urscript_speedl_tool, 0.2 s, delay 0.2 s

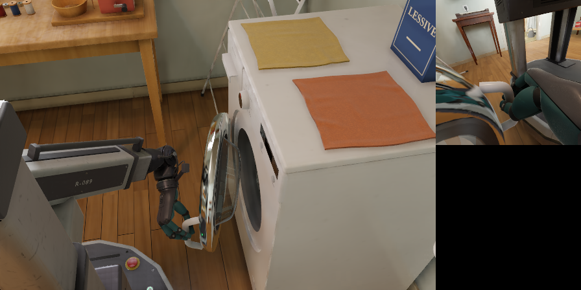R -99 957 573, 64 66 -39, -52 -1 -86, 3, tips 19 43 121, 22 58 121, 4 63 123, -13 59 118, -24 49 105. Camera 1414, -1 72 69, 100 2 0

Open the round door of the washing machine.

speedl(in_tool([-0.159, 0.041, -0.165, -0.20, -0.13, 0.21]), a=5)
rq_move(255)
set_thumb([0.000, 0.000, 0.000])
set_index([0.000, 0.000, 0.000])
set_middle([0.000, 0.000, 0.000])
set_ring([0.000, 0.000, 0.000])
set_little([0.000, 0.000, 0.000])
